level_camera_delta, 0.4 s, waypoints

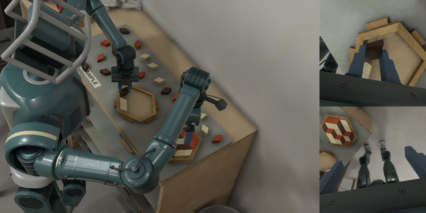R 179 1131 853, 0 100 0, -3 0 -100, 110. L -27 1466 1276, 0 100 1, 100 0 8, 26. Base. Camera 1527, 6 77 63, 100 -8 0

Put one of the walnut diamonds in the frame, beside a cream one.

L496515499500500500495 B500500500
